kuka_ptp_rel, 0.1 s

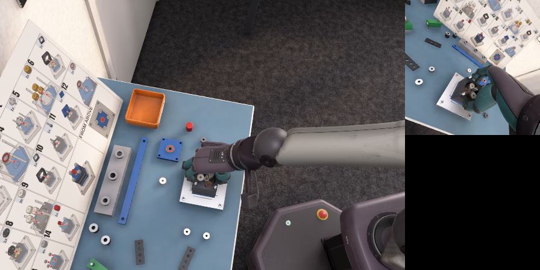R joints 52 15 18 115 10 15 -20, 460 -245 76, 0 0 -100, 91 -42 0, 51, tips 15 12 125, 24 79 125, 6 79 125, -10 42 56, -22 42 51. Torso joints 610. Base. Camera 584 14 925, -15 -40 -91, -97 24 6

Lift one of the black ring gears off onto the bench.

PTP_REL {A1 0.00, A2 -0.47, A3 -0.03, A4 -0.25, A5 0.02, A6 0.70, A7 0.10}
GRIP(36.7)
